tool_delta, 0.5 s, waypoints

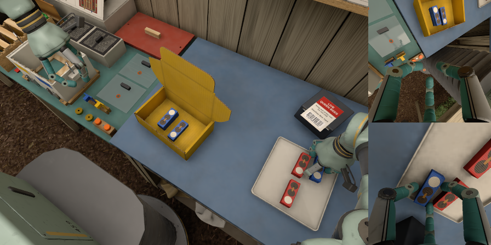R 374 703 210, 0 100 0, -89 0 46, 52, tips 0 -34 147, 29 17 146, -30 17 146. L -314 483 406, 33 91 -27, 80 -42 -42, 34, tips 0 25 147, 21 -12 147, -22 -13 147. Base. Camera 1524, -5 88 47, 100 5 0

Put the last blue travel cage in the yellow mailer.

R500500500500500500487t500509500i493496500m505497500 L500500500500500500501t500500500i501500500m500500499 B500500500
